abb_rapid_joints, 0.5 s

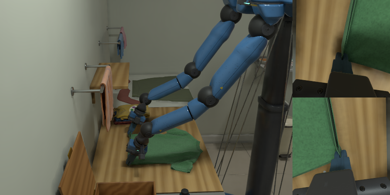R joints -3 26 39 14 -40 -98, 644 -155 29, 44 17 -88, 90 -1 44, 3. L joints -4 27 38 14 -39 -98, 646 147 29, 43 -18 -88, -90 0 -44, 3. Torso joints 837. Base. Camera 602 1425 901, -3 -92 -38, -100 4 -1
T_ROB_R: MoveAbsJ [-2.7,26.4,39.1,13.7,-39.6,-97.6], vmax, fine, tool0;
T_ROB_R: g_MoveTo 2.5;
T_ROB_L: MoveAbsJ [-3.6,27.2,37.6,13.8,-39.1,-97.8], vmax, fine, tool0;
T_ROB_L: g_MoveTo 2.5;
Set_torso [836.6];
Set_base [0.0,0.0,0.0];

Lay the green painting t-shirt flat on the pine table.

T_ROB_R: MoveAbsJ [-2.7,23.0,49.7,12.0,-46.8,-95.2], vmax, fine, tool0;
T_ROB_R: g_MoveTo 1.6;
T_ROB_L: MoveAbsJ [-3.5,23.5,49.1,12.0,-46.8,-95.3], vmax, fine, tool0;
T_ROB_L: g_MoveTo 0.3;
Set_torso [811.6];
Set_base [0.2,0.0,0.0];
